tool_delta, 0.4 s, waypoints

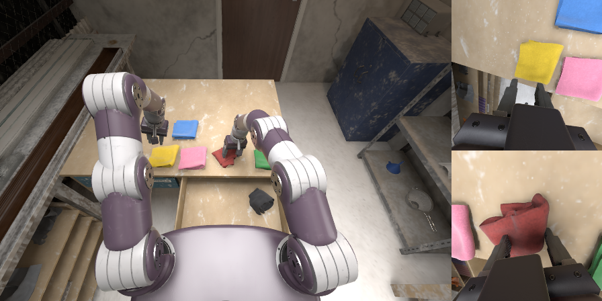R 27 806 538, -20 98 -5, 96 20 21, 65. L -301 661 514, -26 96 6, 96 26 1, 35. Base. Head 0 55. Camera 1651, 0 82 57, 100 0 0

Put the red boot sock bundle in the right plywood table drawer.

R500495504505499500486 L500500500 B500500500 E499500
